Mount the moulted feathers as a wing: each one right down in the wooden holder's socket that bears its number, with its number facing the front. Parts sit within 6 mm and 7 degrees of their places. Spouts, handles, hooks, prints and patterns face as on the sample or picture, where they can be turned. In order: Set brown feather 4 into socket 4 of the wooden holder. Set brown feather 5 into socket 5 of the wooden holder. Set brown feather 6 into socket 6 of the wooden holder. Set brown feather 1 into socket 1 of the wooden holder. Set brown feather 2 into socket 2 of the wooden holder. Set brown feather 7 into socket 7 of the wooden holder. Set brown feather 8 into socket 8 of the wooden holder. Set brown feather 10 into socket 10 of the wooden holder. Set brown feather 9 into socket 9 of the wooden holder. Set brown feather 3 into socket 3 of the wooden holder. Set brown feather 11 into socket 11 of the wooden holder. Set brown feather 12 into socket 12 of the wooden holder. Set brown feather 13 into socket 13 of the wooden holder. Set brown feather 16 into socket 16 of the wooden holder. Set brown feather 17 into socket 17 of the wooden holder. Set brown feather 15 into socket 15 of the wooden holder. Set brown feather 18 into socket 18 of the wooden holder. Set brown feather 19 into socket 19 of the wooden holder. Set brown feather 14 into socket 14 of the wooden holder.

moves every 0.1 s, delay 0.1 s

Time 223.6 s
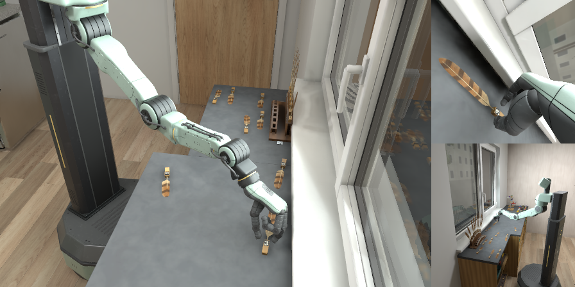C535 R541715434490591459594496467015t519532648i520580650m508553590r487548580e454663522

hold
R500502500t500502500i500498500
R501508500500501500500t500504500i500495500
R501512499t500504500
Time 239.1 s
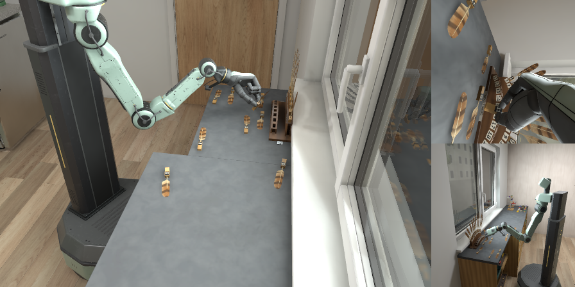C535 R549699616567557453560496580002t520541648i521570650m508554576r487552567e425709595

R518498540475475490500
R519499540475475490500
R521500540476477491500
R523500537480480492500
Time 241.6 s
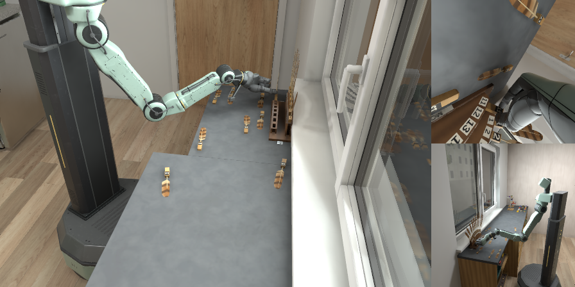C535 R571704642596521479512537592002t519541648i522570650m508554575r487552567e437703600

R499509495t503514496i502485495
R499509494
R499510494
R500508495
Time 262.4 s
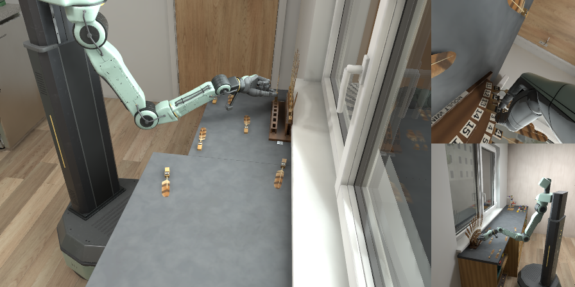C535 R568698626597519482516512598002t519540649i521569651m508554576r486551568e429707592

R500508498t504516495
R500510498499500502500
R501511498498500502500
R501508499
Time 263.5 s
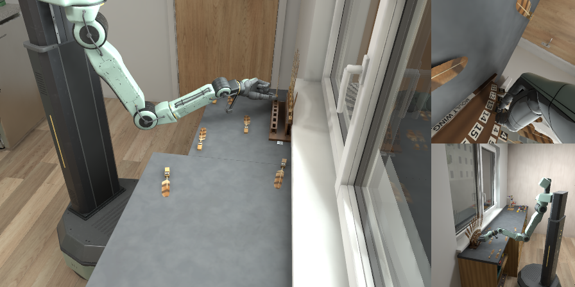C535 R568702625596520481516514598002t518540649i521569651m508554576r486551568e429708591

R497504499t500499500i500501500
R495501500500500501500
R491498501t501499500i500501499
R486496502501501500500
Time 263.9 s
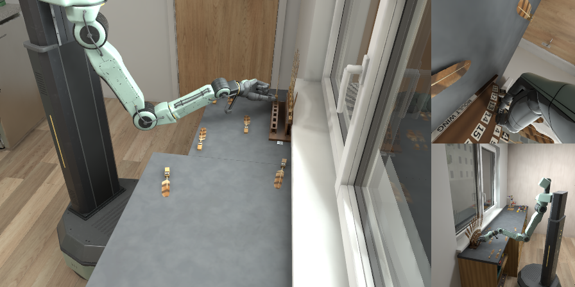C535 R566703625596521481516514598005t518539649i521571651m508554576r486551568e427708591

R477496506503504501500t500495500i499506500m500500502r500499503
R470496511505507503500t501492500i499509500m500496505r500499506
R472498513508511504500i499508500m500500506r500499506
R477498512510513505500t501497500m500500505r500499507
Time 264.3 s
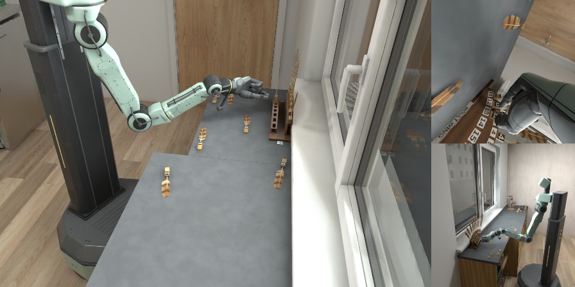C535 R555701628594525475523509597013t519533649i521578650m508551579r487550572e418711592

R480499512511514505500m500503506r500499506
R481500512511515505500t500501500m500500507r500499504
R481500512511515506500m500500506r500499502
R481500512513517506500
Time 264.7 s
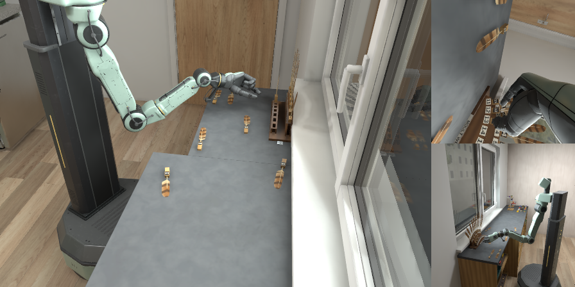C535 R546702633584537461543496590016t519531648i520581650m508553587r487549579e414712596

R481500512514518506500
R480499513515519507500
R478500514517522508500
R476501515519525509500
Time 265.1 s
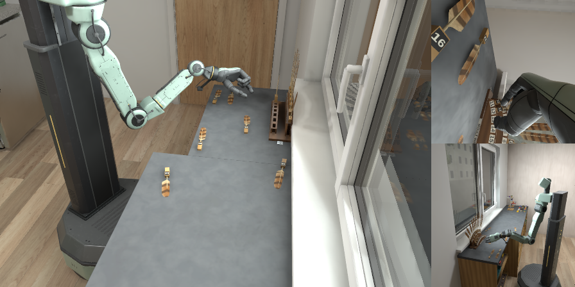C535 R535703638564558449571482568016t519532648i520581650m508553589r487548579e415711602

R475501517520527510500
R473501517521528511500
R472503517522529512500
R471504517522529512500
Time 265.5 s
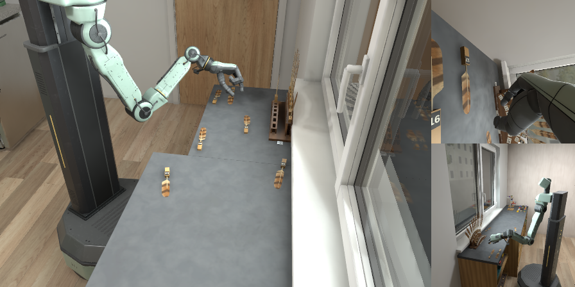C535 R522704646531582452594479526016t519532648i520581650m508553589r487548579e421706612

R470505517521528511500
R469507516520526511500
R471511514517522510500
R476514513513517507500
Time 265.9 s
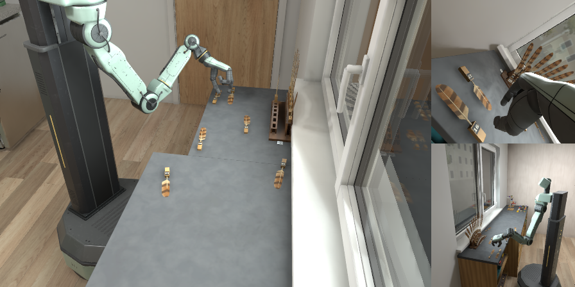C535 R509707653506595470599490488016t519532648i520581650m508553589r487548579e425703619

R484516509508510505500
R492515504
R497510501501501502500
hold
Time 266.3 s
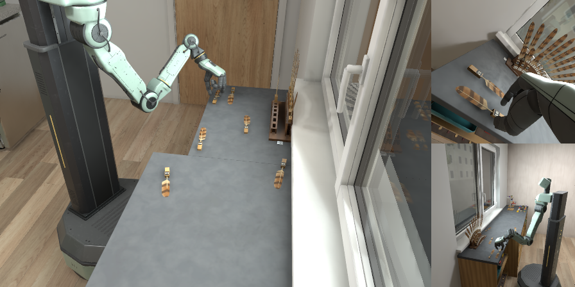C535 R502714656497598479597498474016t519532648i520581650m508553589r487548579e423703619

hold
R500508500500500499500i500499500
R499515499t500503500i500495500
R499512499t500504500
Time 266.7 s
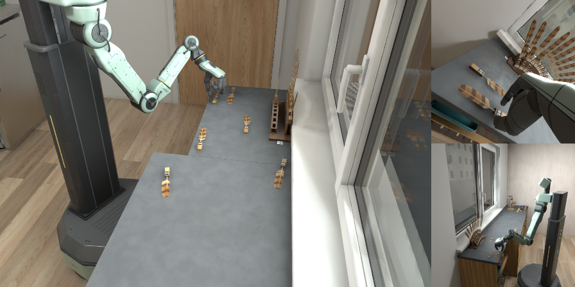C535 R502717656497598479597497474015t520532648i520579650m508553589r487548579e422704618

R500506500t500504500i501494500
Rt500504500i501494500
Rt501504500i501494500
Rt501505500i501494500
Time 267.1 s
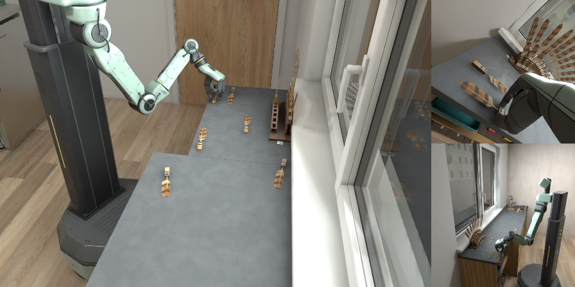C535 R502718656497598480597498474009t518535649i521573650m508553589r487548579e422704618

R500504499t501506500i501494500
Rt501507500i501494500
R500503499t501508499i501493499
R501501499t501507498
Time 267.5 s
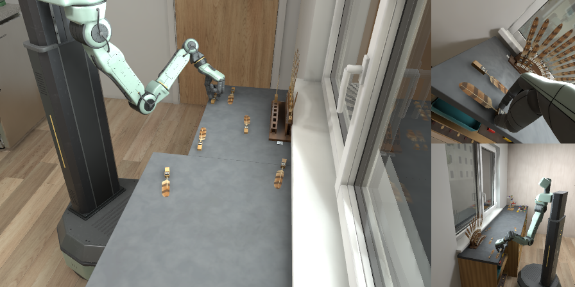C535 R502718656497598480597498474006t518536650i522568651m508553589r487548579e422704618

R501498499t502513496i502489496m500500498r500500498
R501492499t503520494i503483493m500500496r500500496
R502486497500501499500t502515496i502486495
R509480490503503497500t501510498i500490497m500500496r500500497
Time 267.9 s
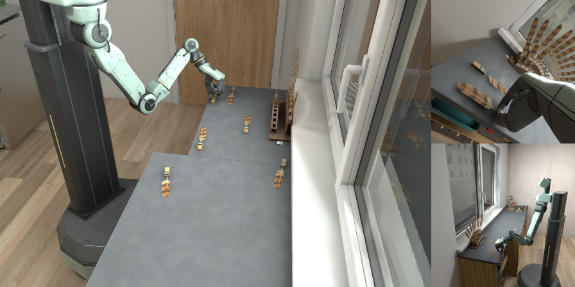C535 R502715656497598480596497473003t518538649i523567651m508553586r487548576e423704618

R516476481506507493500m500500496r500500497
R523476473510512487500m500500496r500500497
R526479468514517482500t502511497i502489496m500500496r500501497
R527482466517521479500t502513496i502487495m500500496r500501497
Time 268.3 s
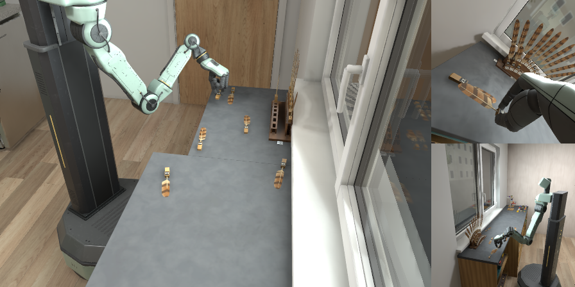C535 R511706647509599491591488460004t518538649i522568651m508553581r487549573e424705614

R526486466518523477500t503515496i503486495m500500497r500501497
R525488468519523476500t503517495i503484494m500500497r500501497
R525489470519523476500t503518494i503482493m500501497r500501498
R524490471519523476500t503520494i502480492r500502498
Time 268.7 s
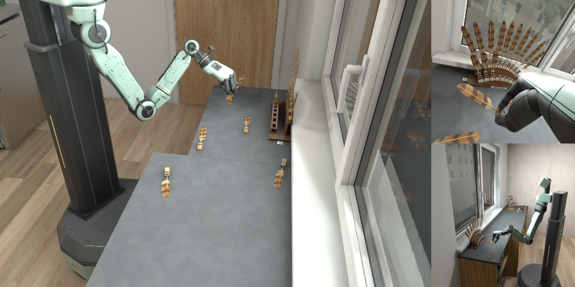C535 R524699634543590510565478427003t518538649i522567651m508553577r487550569e421708606

R524492472518523476500i503480492
R524493473518522476500
R523493475517522477500
R524494474517521478500
